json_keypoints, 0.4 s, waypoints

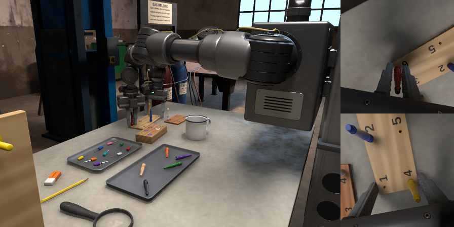R 652 -102 16, -3 17 -99, 98 18 0, 74. L 646 71 25, 0 0 -100, -58 -82 0, 18. Base. Camera -73 897 397, 51 -81 -29, -84 -54 0
{"right": {"points": [655.7, -121.7, 134.3, 605.7, -110.1, 16.0, 698.7, -93.6, 16.0]}, "left": {"points": [645.5, 71.7, 144.6, 634.8, 55.8, 24.6, 656.6, 86.7, 24.5]}, "base": [0.0, 0.0, 0.000]}

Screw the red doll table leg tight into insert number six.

{"right": {"points": [655.6, -122.3, 134.6, 607.3, -110.0, 16.4, 696.5, -93.6, 16.4]}, "left": {"points": [645.3, 70.6, 144.2, 650.3, 52.5, 24.2, 641.0, 89.1, 24.2]}, "base": [0.2, 0.0, -0.001]}
